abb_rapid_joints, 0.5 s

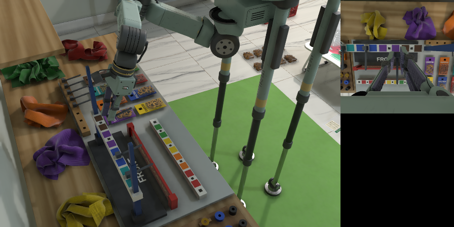R joints 29 113 -77 98 -85 93 70, 746 205 1007, 35 1 -94, 3 -100 0, 13. Torso joints 600. Base. Camera 915 1002 1742, -31 -67 -68, -91 42 0
MoveAbsJ [28.5,112.8,-76.6,97.6,-84.6,92.6,69.7], vmax, fine, tool0;
g_MoveTo 13.0;
Set_torso [600.3];
Set_base [0.0,0.0,0.0];

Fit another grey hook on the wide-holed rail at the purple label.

MoveAbsJ [23.7,110.9,-80.2,94.3,-87.4,90.5,70.7], vmax, fine, tool0;
g_MoveTo 0.2;
Set_base [-0.1,0.0,0.0];
